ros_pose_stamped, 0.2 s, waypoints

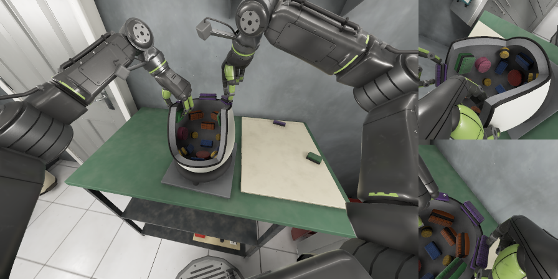R 522 -193 294, -10 1 -99, 99 -9 -10, 26, tips 15 19 124, 14 77 126, 6 44 74, -10 40 66, -21 39 59. L 547 -23 240, 28 5 -96, 49 85 19, 26, tips 12 -21 124, 20 -62 124, 5 -62 124, -10 -43 56, -22 -42 51. Base. Camera 105 -23 500, 71 -18 -68, -24 -97 0
right_pose: {position: {x: 0.5224, y: -0.1928, z: 0.2938}, orientation: {x: -0.739, y: -0.672, z: 0.033, w: 0.038}}
right_gripper: {position: 0.0263}
right_thumb: {thumb_x: 0.0154, thumb_y: 0.0190, thumb_z: 0.1244}
right_index: {index_x: 0.0145, index_y: 0.0770, index_z: 0.1260}
right_middle: {middle_x: 0.0063, middle_y: 0.0435, middle_z: 0.0744}
right_ring: {ring_x: -0.0096, ring_y: 0.0401, ring_z: 0.0662}
right_little: {little_x: -0.0213, little_y: 0.0389, little_z: 0.0594}
left_pose: {position: {x: 0.5473, y: -0.0226, z: 0.2395}, orientation: {x: 0.265, y: 0.954, z: 0.064, w: 0.128}}
left_gripper: {position: 0.0262}
left_thumb: {thumb_x: 0.0125, thumb_y: -0.0211, thumb_z: 0.1242}
left_index: {index_x: 0.0200, index_y: -0.0623, index_z: 0.1236}
left_middle: {middle_x: 0.0052, middle_y: -0.0623, middle_z: 0.1241}
left_ring: {ring_x: -0.0099, ring_y: -0.0430, ring_z: 0.0559}
left_little: {little_x: -0.0218, little_y: -0.0417, little_z: 0.0506}
base: {forward: 0.0000, left: 0.0000, turn_left: 0.000}

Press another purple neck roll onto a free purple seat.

right_pose: {position: {x: 0.5212, y: -0.1918, z: 0.2929}, orientation: {x: -0.738, y: -0.672, z: 0.041, w: 0.044}}
right_gripper: {position: 0.0231}
right_thumb: {thumb_x: 0.0153, thumb_y: 0.0193, thumb_z: 0.1244}
right_index: {index_x: 0.0155, index_y: 0.0711, index_z: 0.1251}
right_middle: {middle_x: 0.0063, middle_y: 0.0436, middle_z: 0.0741}
right_ring: {ring_x: -0.0097, ring_y: 0.0402, ring_z: 0.0659}
right_little: {little_x: -0.0210, little_y: 0.0390, little_z: 0.0591}
left_pose: {position: {x: 0.5458, y: -0.0252, z: 0.2414}, orientation: {x: 0.268, y: 0.953, z: 0.064, w: 0.129}}
left_gripper: {position: 0.0116}
left_thumb: {thumb_x: 0.0186, thumb_y: -0.0755, thumb_z: 0.0969}
left_index: {index_x: 0.0194, index_y: -0.0389, index_z: 0.1133}
left_middle: {middle_x: 0.0047, middle_y: -0.0381, middle_z: 0.1100}
left_ring: {ring_x: -0.0101, ring_y: -0.0424, ring_z: 0.0557}
left_little: {little_x: -0.0211, little_y: -0.0409, little_z: 0.0513}
base: {forward: 0.0000, left: 0.0002, turn_left: 0.000}
